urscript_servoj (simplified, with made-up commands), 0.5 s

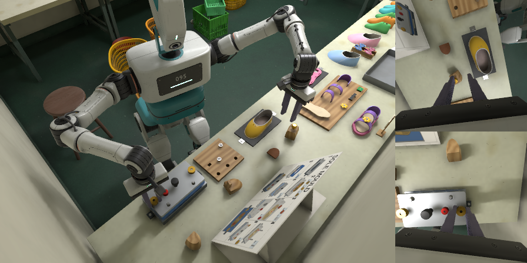R joints 109 48 -98 85 -78 97 32, 512 -298 83, 1 0 -100, 8 -100 0, 27. L joints -40 130 48 93 119 -89 127, 460 330 132, 0 0 -100, -99 -10 0, 40. Torso joints 208. Base. Camera 954 -328 954, -57 28 -77, 48 88 -4
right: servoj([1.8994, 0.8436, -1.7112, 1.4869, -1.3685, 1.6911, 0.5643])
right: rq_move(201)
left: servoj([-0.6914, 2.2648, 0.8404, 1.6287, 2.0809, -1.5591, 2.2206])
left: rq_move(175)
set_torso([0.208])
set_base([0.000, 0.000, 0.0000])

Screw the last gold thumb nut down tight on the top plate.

right: servoj([1.9453, 0.8384, -1.7779, 1.4894, -1.3352, 1.6679, 1.7158])
right: rq_move(255)
left: servoj([-0.6891, 2.2647, 0.8410, 1.6285, 2.0816, -1.5610, 2.2206])
set_base([0.000, 0.000, 0.0002])
